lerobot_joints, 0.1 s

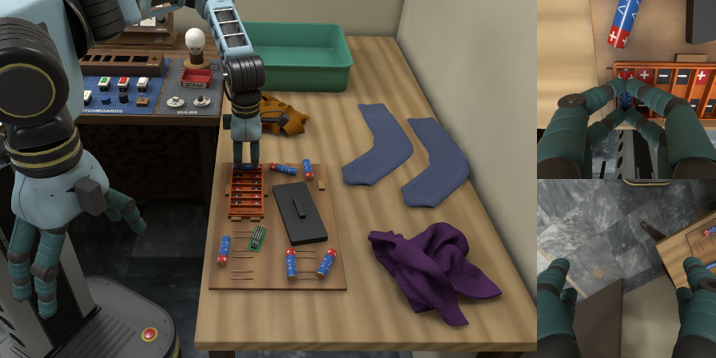R joints 122 43 -101 100 -65 97 147, 445 -165 294, 0 0 -100, 0 100 0, 112, tips 19 -66 131, 19 66 131, -19 66 131, -19 -66 131. L joints 106 89 -126 129 -103 74 -18, 341 340 39, 1 1 -100, 51 -86 0, 0, tips 19 6 131, 19 -8 132, -19 -9 129, -19 6 130. Torso joints 667. Base. Camera 775 -356 691, -36 67 -65, 87 50 3
{"right_j1.pos": 122.2, "right_j2.pos": 42.6, "right_j3.pos": -101.3, "right_j4.pos": 100.3, "right_j5.pos": -65.0, "right_j6.pos": 96.6, "right_j7.pos": 146.8, "right_grip.pos": 100, "right_thumb_x.pos": 18.6, "right_thumb_y.pos": -65.9, "right_thumb_z.pos": 131.1, "right_index_x.pos": 18.6, "right_index_y.pos": 65.7, "right_index_z.pos": 131.2, "right_middle_x.pos": -18.6, "right_middle_y.pos": 65.7, "right_middle_z.pos": 131.2, "right_ring_x.pos": -18.6, "right_ring_y.pos": -65.7, "right_ring_z.pos": 131.2, "left_j1.pos": 106.3, "left_j2.pos": 89.1, "left_j3.pos": -126.2, "left_j4.pos": 128.5, "left_j5.pos": -103.3, "left_j6.pos": 74.2, "left_j7.pos": -18.1, "left_grip.pos": 0, "left_thumb_x.pos": 18.5, "left_thumb_y.pos": 5.8, "left_thumb_z.pos": 130.8, "left_index_x.pos": 18.6, "left_index_y.pos": -8.1, "left_index_z.pos": 131.6, "left_middle_x.pos": -18.6, "left_middle_y.pos": -8.7, "left_middle_z.pos": 129.4, "left_ring_x.pos": -18.6, "left_ring_y.pos": 5.6, "left_ring_z.pos": 130.0, "t1.pos": 666.6, "forward.pos": 0.0, "left.pos": 0.0, "turn_left.pos": 0.0}

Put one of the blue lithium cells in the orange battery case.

{"right_j1.pos": 122.2, "right_j2.pos": 42.2, "right_j3.pos": -101.2, "right_j4.pos": 99.8, "right_j5.pos": -64.9, "right_j6.pos": 96.8, "right_j7.pos": 146.7, "right_grip.pos": 100, "right_thumb_x.pos": 18.6, "right_thumb_y.pos": -65.8, "right_thumb_z.pos": 131.2, "right_index_x.pos": 18.6, "right_index_y.pos": 65.7, "right_index_z.pos": 131.2, "right_middle_x.pos": -18.6, "right_middle_y.pos": 65.7, "right_middle_z.pos": 131.2, "right_ring_x.pos": -18.6, "right_ring_y.pos": -65.7, "right_ring_z.pos": 131.2, "left_j1.pos": 105.6, "left_j2.pos": 88.4, "left_j3.pos": -126.9, "left_j4.pos": 127.3, "left_j5.pos": -103.0, "left_j6.pos": 73.0, "left_j7.pos": -18.6, "left_grip.pos": 0, "left_thumb_x.pos": 18.6, "left_thumb_y.pos": 0.3, "left_thumb_z.pos": 128.7, "left_index_x.pos": 18.6, "left_index_y.pos": 2.4, "left_index_z.pos": 127.6, "left_middle_x.pos": -18.6, "left_middle_y.pos": -6.4, "left_middle_z.pos": 128.2, "left_ring_x.pos": -18.6, "left_ring_y.pos": -0.2, "left_ring_z.pos": 127.6, "t1.pos": 665.6, "forward.pos": 0.0, "left.pos": 0.0, "turn_left.pos": 0.0}
